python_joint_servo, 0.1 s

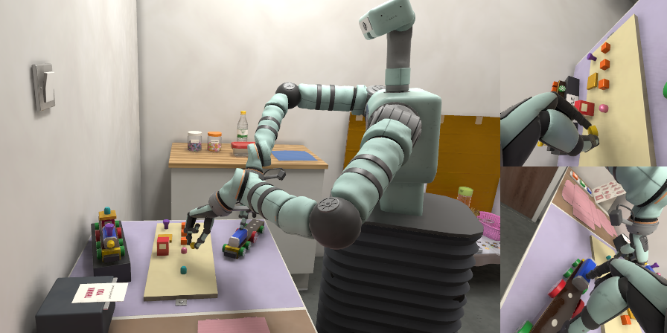R joints 101 16 -109 87 93 -21 18, 398 147 61, 0 0 -100, 11 99 0, 61, tips 13 -11 103, 13 89 104, 6 36 62. L joints 24 64 -33 116 44 -73 52, 492 330 62, 17 30 -94, -96 28 -8, 5, tips 13 -26 105, 14 -50 106, 5 -37 54. Torso joints 260. Base. Camera 145 1145 517, 24 -93 -27, -96 -26 5
right.servo_j([1.767, 0.276, -1.895, 1.524, 1.627, -0.365, 0.308])
right.gripper.move(0.061)
right.move_thumb(0.013, -0.011, 0.103)
right.move_index(0.013, 0.089, 0.104)
right.move_middle(0.006, 0.036, 0.062)
left.servo_j([0.420, 1.110, -0.568, 2.016, 0.766, -1.268, 0.907])
left.gripper.move(0.005)
left.move_thumb(0.013, -0.026, 0.105)
left.move_index(0.014, -0.050, 0.106)
left.move_middle(0.005, -0.037, 0.054)
torso.move(0.260)
base.move(0.000, 0.000, 0.000)

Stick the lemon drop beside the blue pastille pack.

right.servo_j([1.767, 0.268, -1.898, 1.516, 1.643, -0.379, 0.302])
right.gripper.move(0.058)
right.move_index(0.014, 0.083, 0.106)
right.move_middle(0.006, 0.037, 0.061)
left.servo_j([0.371, 1.155, -0.515, 2.037, 0.868, -1.168, 0.920])
left.gripper.move(0.000)
left.move_thumb(0.013, -0.033, 0.103)
left.move_index(0.015, -0.043, 0.104)
